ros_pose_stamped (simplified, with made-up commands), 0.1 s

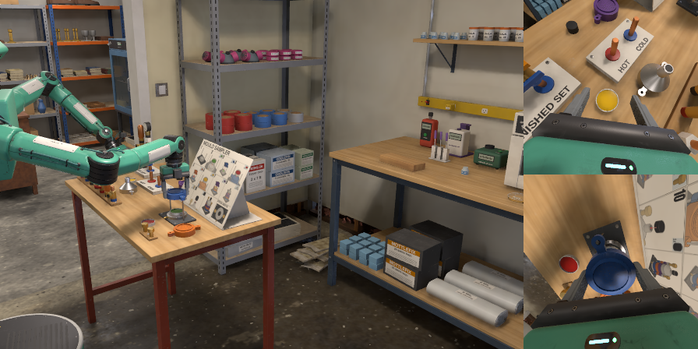R 714 -171 108, 0 -1 -100, 99 10 0, 83. L 595 389 74, 45 -46 -77, -72 -69 -1, 77. Base. Camera 331 -2049 788, 36 88 -30, 93 -38 0
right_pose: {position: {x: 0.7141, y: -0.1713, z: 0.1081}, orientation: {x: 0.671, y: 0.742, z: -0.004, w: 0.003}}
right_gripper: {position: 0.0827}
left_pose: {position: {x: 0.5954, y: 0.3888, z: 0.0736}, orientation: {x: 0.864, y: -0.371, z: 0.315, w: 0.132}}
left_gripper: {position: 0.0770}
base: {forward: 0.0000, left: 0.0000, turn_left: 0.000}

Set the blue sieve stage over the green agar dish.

right_pose: {position: {x: 0.7111, y: -0.1730, z: 0.1051}, orientation: {x: 0.671, y: 0.742, z: -0.004, w: 0.002}}
right_gripper: {position: 0.0727}
left_pose: {position: {x: 0.5960, y: 0.3886, z: 0.0732}, orientation: {x: 0.864, y: -0.371, z: 0.314, w: 0.132}}
base: {forward: 0.0001, left: 0.0001, turn_left: 0.000}
